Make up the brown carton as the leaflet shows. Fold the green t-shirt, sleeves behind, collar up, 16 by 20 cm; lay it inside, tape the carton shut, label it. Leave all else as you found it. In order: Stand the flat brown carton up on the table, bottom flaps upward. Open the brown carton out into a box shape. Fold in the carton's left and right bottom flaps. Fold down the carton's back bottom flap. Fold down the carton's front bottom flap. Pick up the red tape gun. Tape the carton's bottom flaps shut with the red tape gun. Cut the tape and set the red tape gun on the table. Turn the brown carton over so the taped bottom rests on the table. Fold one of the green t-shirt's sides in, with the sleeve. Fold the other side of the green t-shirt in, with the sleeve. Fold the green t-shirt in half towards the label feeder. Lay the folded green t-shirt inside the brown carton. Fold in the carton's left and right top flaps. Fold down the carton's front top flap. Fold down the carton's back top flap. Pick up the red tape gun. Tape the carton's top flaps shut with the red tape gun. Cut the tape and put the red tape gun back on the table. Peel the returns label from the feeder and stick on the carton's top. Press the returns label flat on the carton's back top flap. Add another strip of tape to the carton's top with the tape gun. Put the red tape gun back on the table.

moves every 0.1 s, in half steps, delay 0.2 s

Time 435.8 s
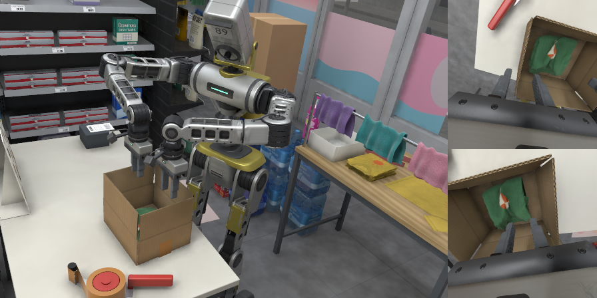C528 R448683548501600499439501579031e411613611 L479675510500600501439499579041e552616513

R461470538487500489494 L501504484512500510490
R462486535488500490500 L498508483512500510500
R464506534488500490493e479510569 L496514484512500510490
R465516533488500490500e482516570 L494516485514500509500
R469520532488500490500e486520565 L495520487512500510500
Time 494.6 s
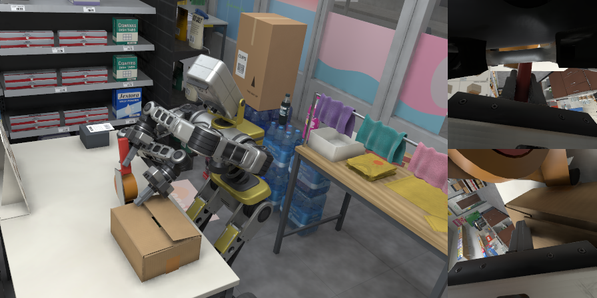C528 R449708537438556445553582523000e428686612 L432686564461577450555476420022e501641537

L504486498
L504486498498500501500
L503486496
L503486496
L504484498
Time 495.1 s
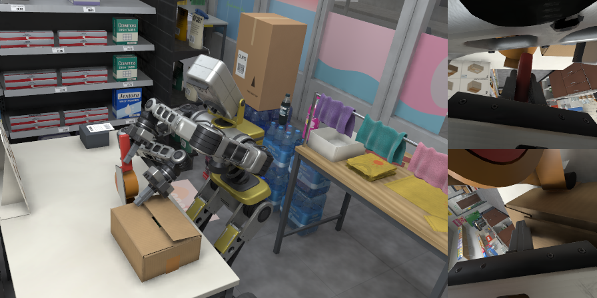C528 R449708537438556445553582523000e428686612 L433682563460577450555476420022e502639536

L504482498
L502482499
L502484499
L504484498
L504482498
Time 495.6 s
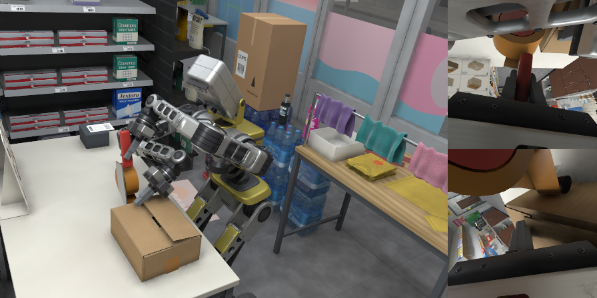C528 R449708537438556445553582523000e428686612 L434678563460577450555477420022e503637537

L504480498
L502480499
L501480497
L501480497
L504480498
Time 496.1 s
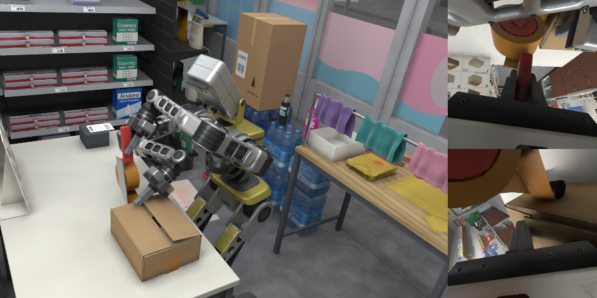C528 R449708537438556445553582523000e428686612 L434673563459577450555477420022e504636537

L504480498
L501482497
L501488497
hold
hold
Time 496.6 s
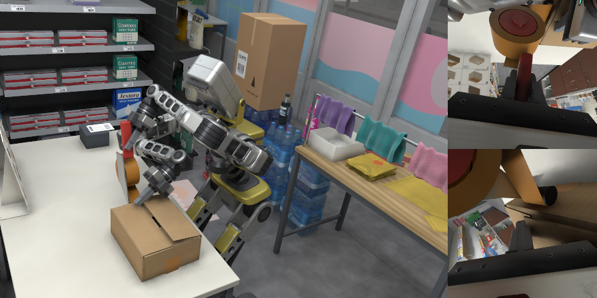C528 R449708537438556445553582523000e428686612 L434669563459577451555477420022e505634538

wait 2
R500504500 L500498500
R500500500e495488503 L499498503
R500498500e497478499 L498498505
R502496499e497476499 L497498504
R510498488e506470490
R519502475e517470480
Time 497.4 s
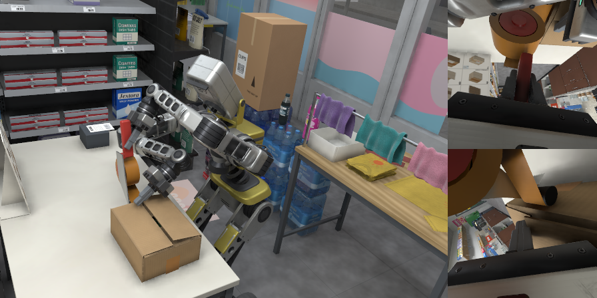C528 R449707537438556445553581524000e427682612 L434669564460576449555476420022e504634539

R524504468e523470475 L501498502
R524504468e526468476
R524504468e525468478
R523504470e526468480
R515508481e518484486
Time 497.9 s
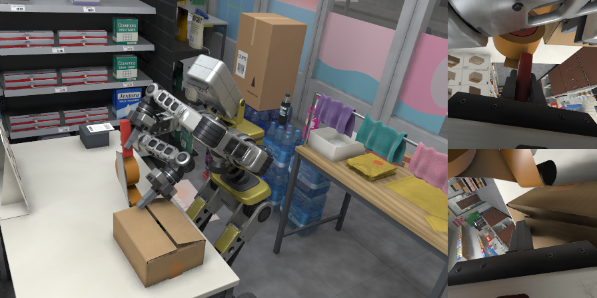C528 R454707530438556446553581524000e434673606 L433669564460576449555475420022e504634539

R507512492e506502495
R504514498e498506501
R504516498e498506501
hold
hold
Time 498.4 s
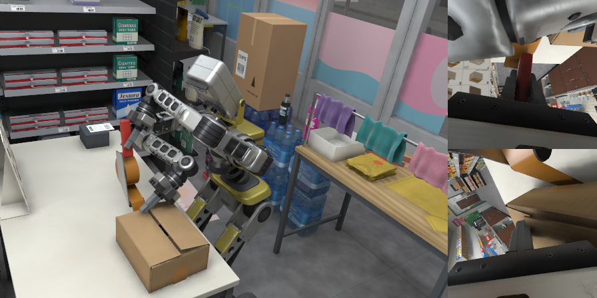C528 R456708527438556446553582524000e436671604 L433669564460576449555475420022e504634540

hold
R494508514501498497500e489488510 L498494505503500501500
R486508530e476472524 L497488511505500504500
R479508538 L495486516505502504500
R479508538 L495488516506500504500
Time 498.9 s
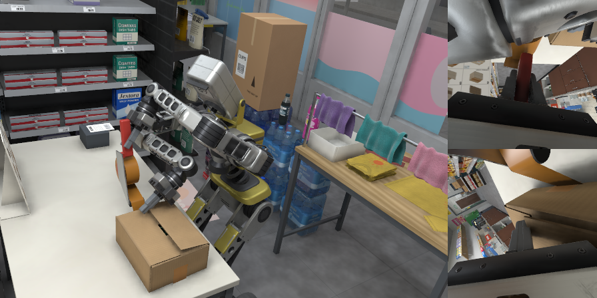C528 R455708530438556445553582524000e434668606 L433668565459577451555478420022e504634540

R479508538 L494488514506500504500
R479508538 L494486514505500504500
R479508538 L495486516504500503500
R479508538 L494486514504500503500
R479508538 L494486514505500504500
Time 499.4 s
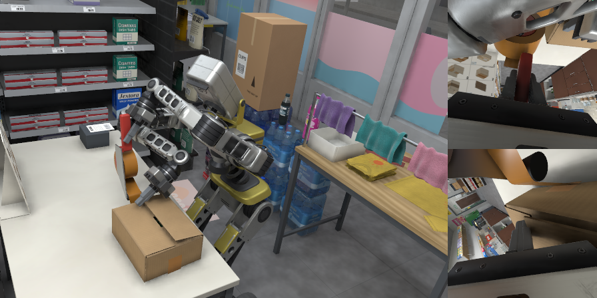C528 R449708539439556444553582524000e427666613 L432665570457578455555483418022e503633542

R480506535504500500500 L496488513506500504500
R486488525512498505500 L497492508504500503500
R494468514516496514500 L499496503
R505456509508496516500
R512450510498498514500e520452494
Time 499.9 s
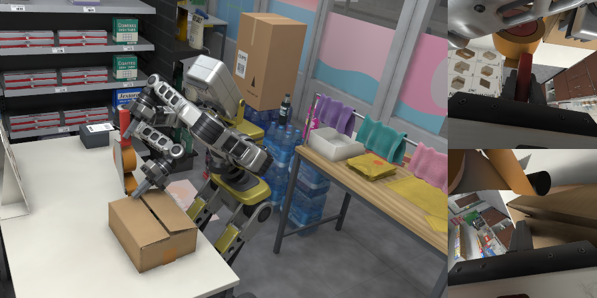C528 R445705546437556447548583530000e423663618 L430663572455578457556488418022e503632543

R519446515490500516500e529432494
R525444514489500517500e530436493
R523448497489498514500e523470488
R518458477490496512500e514500484
R509478482e509510486
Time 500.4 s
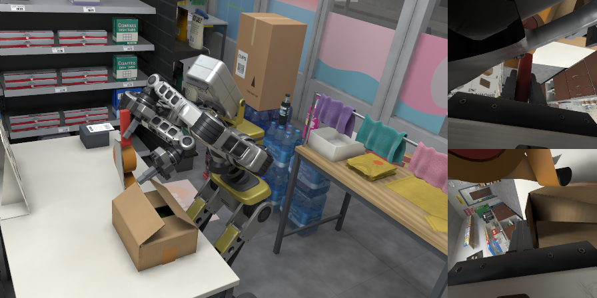C528 R450690548430542442535591524000e429649617 L430663572455578457556487418022e503632543

R504492494
hold
hold
hold
Re496516497
Re491530496
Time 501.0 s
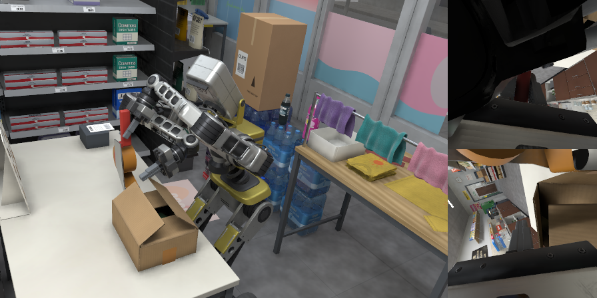C528 R451687545430539440532592522000e430651615 L430663572455578457556488418022e503632543

Re490538494
R502508477499502498500
R505520444498502496500
R505530439501500493500
R498532456504498487500
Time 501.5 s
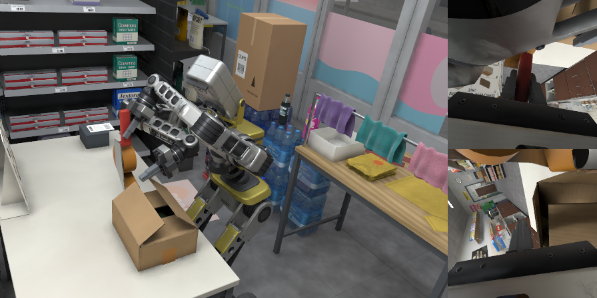C528 R451689542429539441533592521000e431658611 L430663572455578457556487418022e503632543

R497530477506496486500e496504502
R502526495507498487500e497494504
R505522502506500490500e496498505
R505522504506500490500
R505520504504498491500
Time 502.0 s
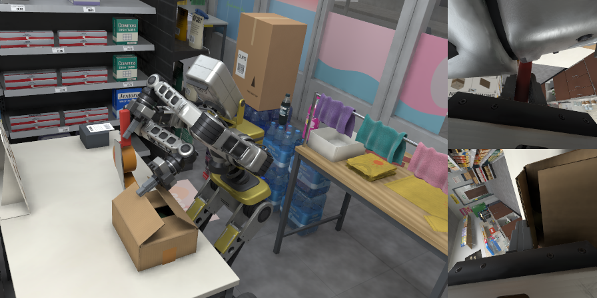C528 R452696534435549442543587526000e432660610 L430663572455578457556488418022e503632543

R504514503503498492500
R505514502503498492500
R505514502504498494500
R506516504502498495500
R506516504
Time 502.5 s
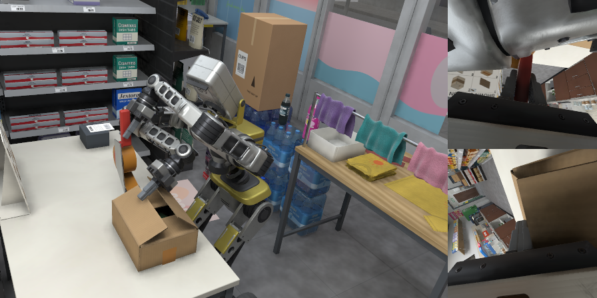C528 R453700534440556443549582530000e430662611 L430663572455578457556488418022e503633543

R504516503501498497500
R504516503501498497500
R505516502
R505518502
R505520502
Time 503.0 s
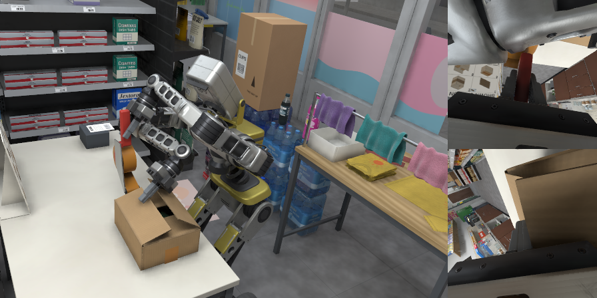C528 R454703535442559443551580531000e429664611 L430663572455578457556488418022e503633543

R504520503
R503518501
R503520501
R503520501
R503520501
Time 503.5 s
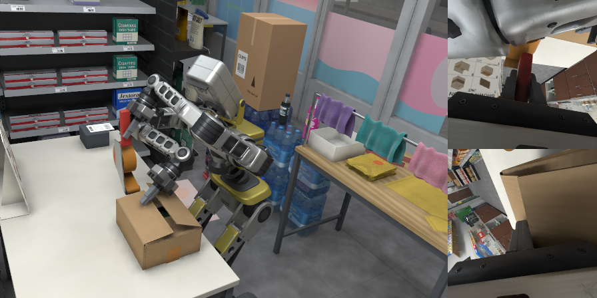C528 R454706535443559443551580531000e429665611 L430663572455578457556487418022e503633543

hold
R503510501
hold
hold
R503508501497498504500
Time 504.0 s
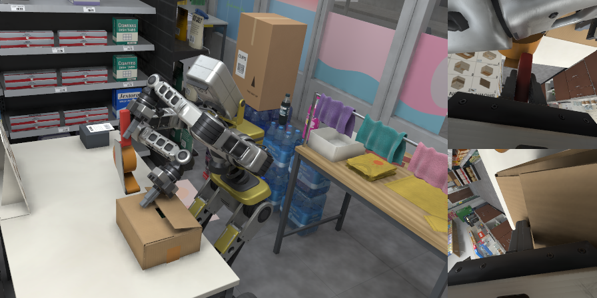C528 R454708535442559443551580531000e430666610 L430663572455578457556488418022e503633543

R503508501495498507500
R503508501494500510500
R503508501494500510500
hold
hold
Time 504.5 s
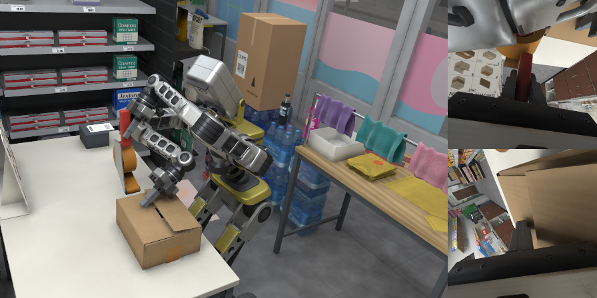C528 R455708535439553441546584528000e430666609 L430663572455578457556488418022e503633543

hold
Re494534501
Re493570499
Re493580504
Re501576502 L500498500
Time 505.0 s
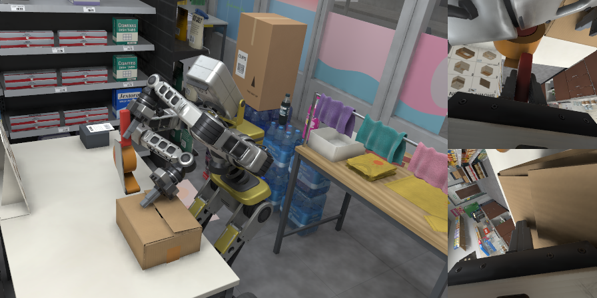C528 R455708535439552441545585528000e429673610 L430663572455578457556487418022e503632543

Re507576501
Re511580503
Re515572503
Re513556504
hold
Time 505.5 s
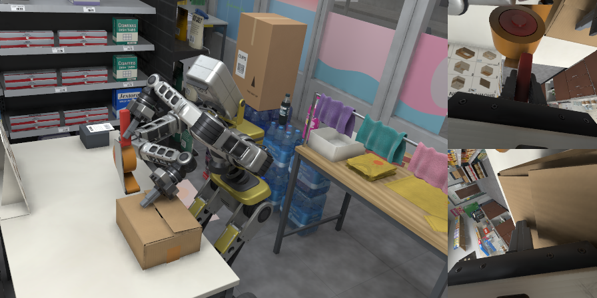C528 R455708536439552440545585528000e431692610 L430663572455578457556488418022e503632543

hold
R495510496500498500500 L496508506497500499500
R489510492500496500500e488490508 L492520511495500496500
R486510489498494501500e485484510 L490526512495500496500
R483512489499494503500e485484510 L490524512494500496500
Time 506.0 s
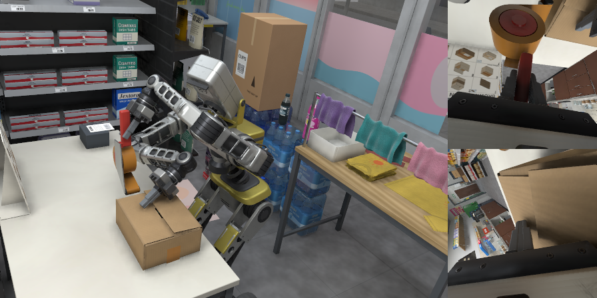C528 R454708535440553440545584529000e431694611 L430665574456578456556485418022e501633545

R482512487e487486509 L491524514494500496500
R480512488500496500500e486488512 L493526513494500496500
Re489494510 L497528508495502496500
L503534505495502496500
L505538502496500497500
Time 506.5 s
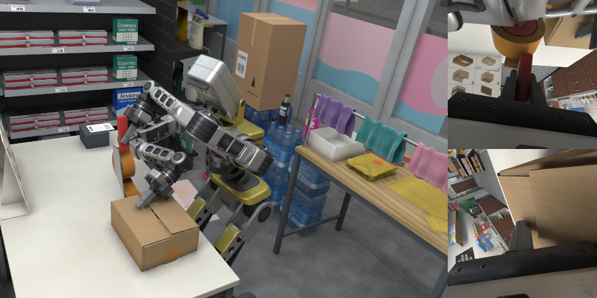C528 R451708533443552437544585531000e428690613 L428672577458577452555479419022e497635549

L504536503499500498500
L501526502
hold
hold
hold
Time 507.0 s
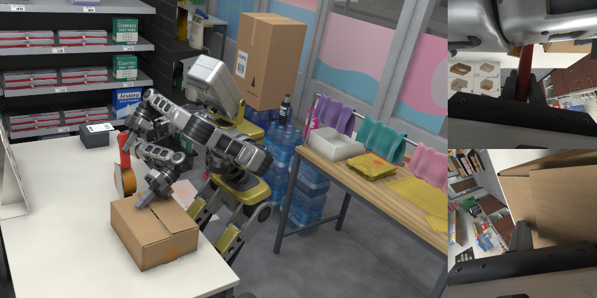C528 R451708533443552437544585531000e428690613 L429679578460576449554475420022e496637549

L499500498503500501510
hold
hold
hold
hold
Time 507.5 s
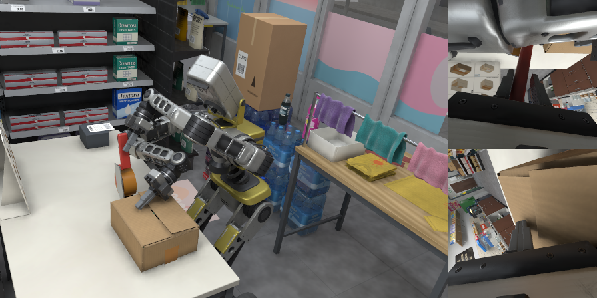C528 R451708533443552437544585531000e428690613 L429679578460577450554475420032e496637549

hold
L500506496
L503514492
L505520488503498501500
L504522487
L503520487
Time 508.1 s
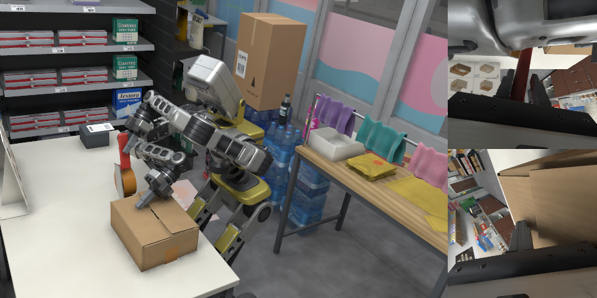C528 R451708533443552437544585531000e428690613 L430682576460577450555476420032e496638547

L502518490
L501518493
L502518495
L500514496
hold
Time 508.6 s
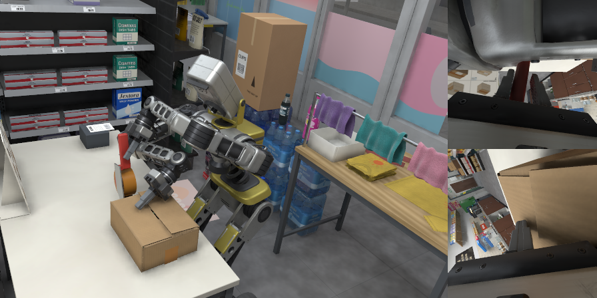C528 R451708533443552437544585531000e428690613 L430686575460577450555477420032e496640544

L498504496
L499502498501500502468
hold
L497502499
hold
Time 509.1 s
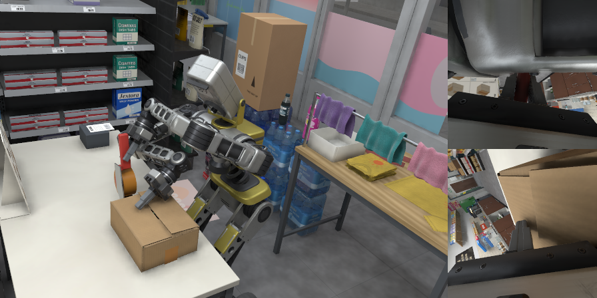C528 R451708533443552437543585531000e428690613 L431687574459577450555477420022e496640544

hold
L498502501
hold
L496502502
hold
L496502502
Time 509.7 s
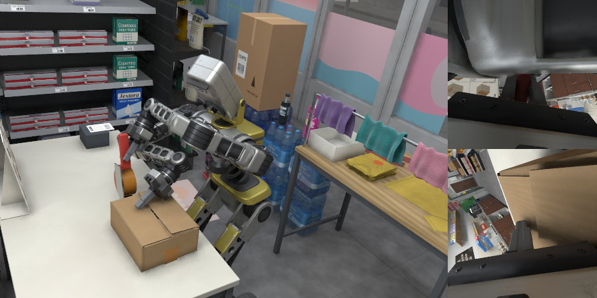C528 R451708533443552437543585531000e428690613 L430687574460576449555476420022e496640545

L496502502
hold
hold
L499490503
L500480504
L501474502
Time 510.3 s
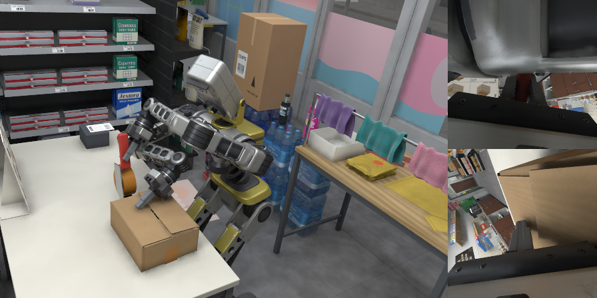C528 R451708533443552437544585531000e428690613 L430687575460577450555476420022e496640545

L504472500
L504474500
L504478500
L505486497
L505494493
